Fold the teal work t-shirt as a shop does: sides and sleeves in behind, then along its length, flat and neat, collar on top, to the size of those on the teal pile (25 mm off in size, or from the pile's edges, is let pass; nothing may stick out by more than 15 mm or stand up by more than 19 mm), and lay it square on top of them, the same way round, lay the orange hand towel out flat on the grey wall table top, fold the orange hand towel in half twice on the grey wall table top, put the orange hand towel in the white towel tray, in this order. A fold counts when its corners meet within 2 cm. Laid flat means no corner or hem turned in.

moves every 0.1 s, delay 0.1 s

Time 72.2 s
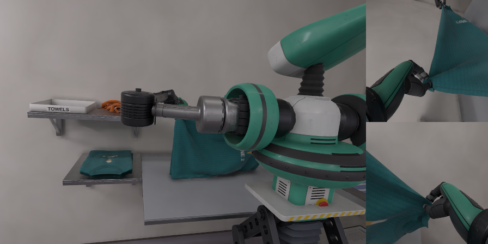C511 R638564549484571569484429569000t514543622i517559626m504558626r487550621l473551609e710560439 L498547516484571569420532449000t516455622i518441625m504442625r487448621l472446609e470522392

R506514472496501499500e511491477 L505514472495503502500
R507516470496501499500 L505516470494503502500
R507517470496500499500 L505517470494503502500
R506518470496500499500 L506519470493503501500
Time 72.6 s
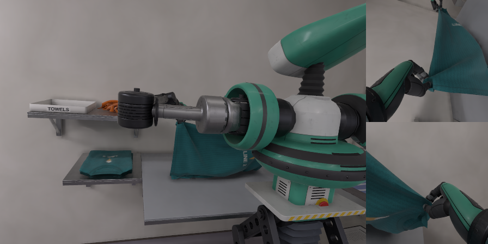C511 R641570537485574566483433572000t514543622i517559626m504558626r487550621l473551609e714558430 L500553505485575564418527450000t516455622i518441625m504442625r487448621l472446609e470522384

R506519471496500499500 L506520471493503501500
R506520471495500499500 L505520472493503501500
R506520472495500499500 L505521472493504502500e503502482
R506521473495500499500 L505521473493504501500e503503483
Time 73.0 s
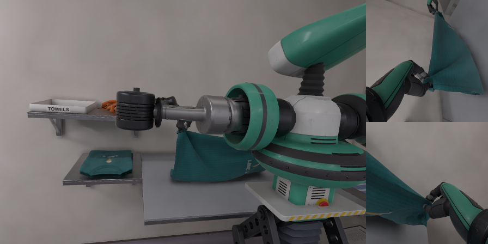C511 R644578525486578561482437576000t514543622i517559626m504558626r487550621l473551609e715558418 L503561493486580558415521451000t516455622i518441625m504442625r487448621l472446609e472521375

R506522473496500499500 L505522474493504501500e504503484
R506521474496500499500 L504521475494503501500
R505523474495500500500 L504524474493503501500
R505523475495500499500 L504523475493504501500
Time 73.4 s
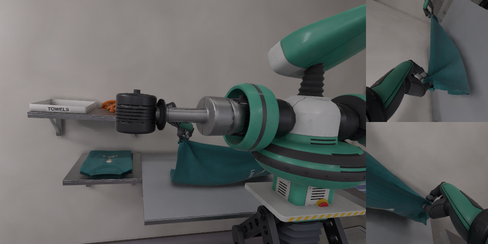C511 R646588515487581557481442579000t514543622i517559626m504558626r487550621l473551609e714557405 L505570483488585552413516454000t516455622i518441625m504442625r487448621l472446609e474522369

R505525475495500499500e493495474 L505525475493504501500
R505526475496500499500e492495475 L504525476493504501500
R505526476496500499500 L504526477492504501500
R505527476495500499500 L504527477492504501500
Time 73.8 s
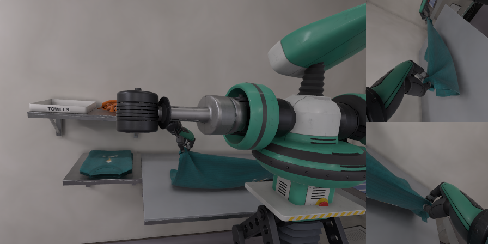C511 R648598505488585552481447583000t514543622i517558626m504558626r487550621l473551609e711556394 L507580472490589544410510458000t516455622i518441625m504442625r487448621l472446609e476521364

R504527477495500499500 L504527478493504500500
R504528478495500500500 L504527479493504500500
R504527479496500500500 L504527480493504500500
R504523482496500499500 L503524483494503500500
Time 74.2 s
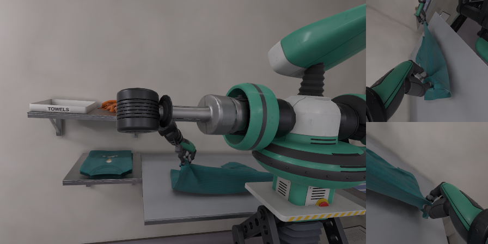C511 R651609495489588546480453586000t514543622i517558626m504558626r487550621l473551609e707555385 L510591463492593535408506462000t516455622i518441625m504442625r487448621l472446609e476521363

R503519486497500499500 L502520486495503500500
R502513491 L501513491496502500500
R501509494499500500500 L501508494
hold
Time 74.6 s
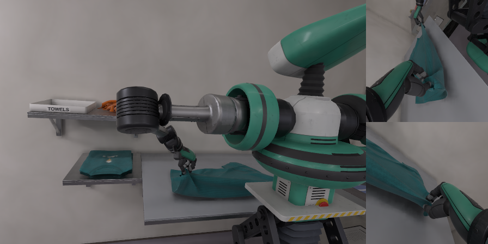C511 R652616490490590543479455587000t514543622i517558626m504558626r487550621l473551609e703556379 L511599458493595529407504465000t516455622i518441625m504442625r487448621l472446609e476520364

L501501499
hold
hold
hold
hold
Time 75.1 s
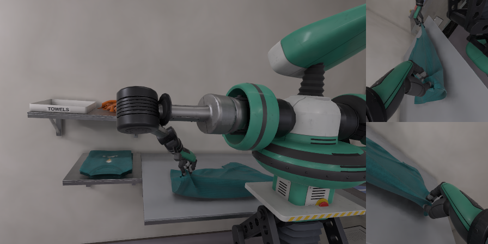C511 R652617490490590543480456587000t514543622i517558626m504558626r487550621l473551609e703556379 L511600458493595529407504465000t516455622i518441625m504442625r487448621l472446609e476520364

hold
L500499501
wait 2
L499500500
hold
L500500500499501500500
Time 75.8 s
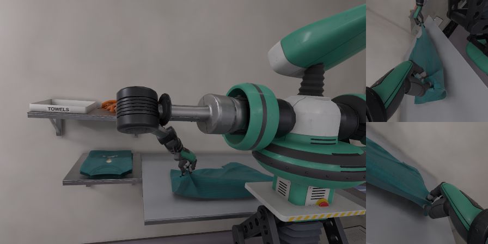C511 R652617490490590543480456587000t514543622i517558626m504558626r487550621l473551609e703556379 L511600458493595529407504465000t516455622i518441625m504442625r487448621l472446609e476520364

hold
hold
hold
hold
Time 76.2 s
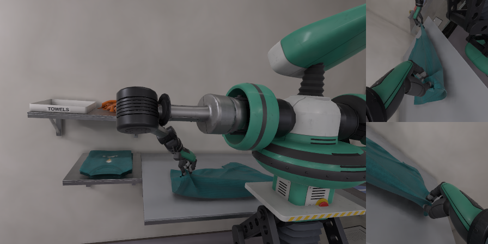C511 R652617490490590543479456587000t514543622i517558626m504558626r487550621l473551609e703556379 L511600458494596528406504466000t516455622i518441625m504442625r487448621l472446609e475521364

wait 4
R501501499 L499501500
R501502498 L499504500499501500500
R501503496501501500500 L499508500497502500500
R502504495502501500500 L499513501495502500500
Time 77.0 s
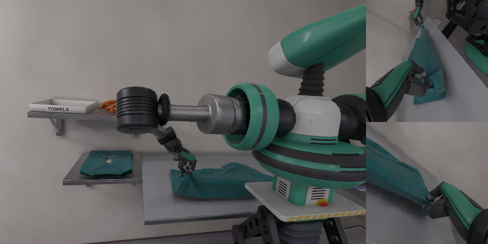C511 R652618489490590543480456587000t514543622i517558626m504558626r487550621l473551609e702556379 L511601458494596528406504466000t516455622i518441625m504442625r487448621l472446609e475521365

R502506494503500501500 L498517501493503500500
R502508493504500501500 L498520501492503500500
R502510492504500501500 L498522502492503499500
R502510493504500501500 L498522503492503499500
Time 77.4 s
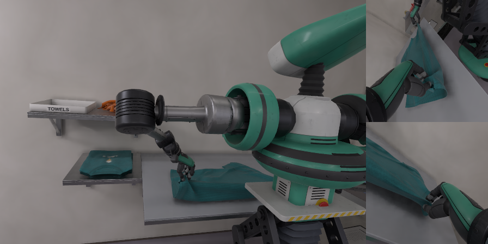C511 R653620487489588547481452585000t514543622i517558626m504558626r487550621l473551609e695558372 L510608458495598519405501470000t516455622i518441625m504442625r487448621l472446609e473523372

R502511494503500501500 L498522505493503499500
R501511494503500501500 L498522507493502499500
R501511495503500501500 L497522511493502499500
R501511495503500501500 L497521513493501499500
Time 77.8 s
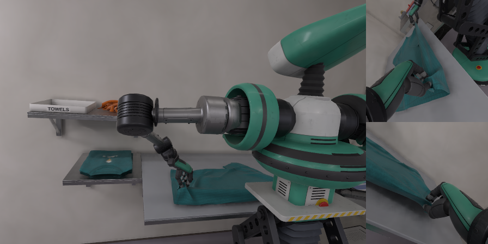C511 R653625485488585551481447583000t514543622i517558626m504558626r487550621l473551609e685561366 L509617460498600508404500473000t516455622i518441625m504442625r487448621l472446609e471526382

R501510496503500500500 L497518513494501499500
R501509497502500500500 L498514512496500499500
R501506498 L498509509497500500500
R500504499501500501500 L499506505
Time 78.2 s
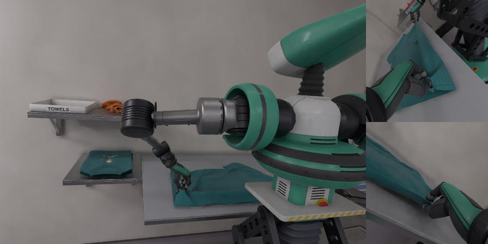C511 R654629483488583554481445581000t514543622i517558626m504558626r487550621l473551609e676564364 L508624465500600501403500474000t516455622i518441625m504442625r487448621l472446609e470530393

Le500498507
hold
L499499501
hold
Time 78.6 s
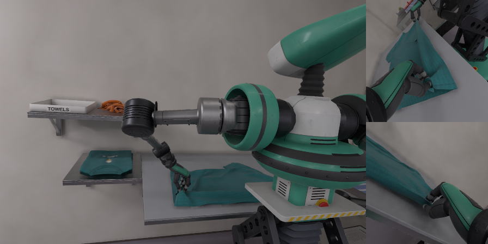C511 R654630483487583555482444581000t514543622i517558626m504558626r487550621l473551609e674565363 L508625465500600500403500474000t516455622i518441625m504442625r487448621l472446609e470530396

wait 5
L500500500
L499503500
L498507500
L498509500
L499508500
